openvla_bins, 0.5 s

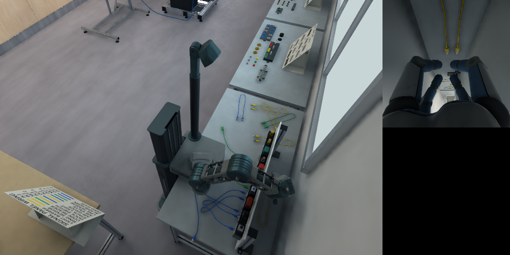R 500 320 1319, 21 16 96, -38 -90 23, 33, tips 0 -26 157, 26 0 157, 0 26 157, -26 0 157. Base. Camera 1385, -1 -59 -81

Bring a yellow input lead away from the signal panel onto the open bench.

138 134 173 140 126 116 52 128 128 128 128 128 128 128 128 128 128 128 128 128 128 128
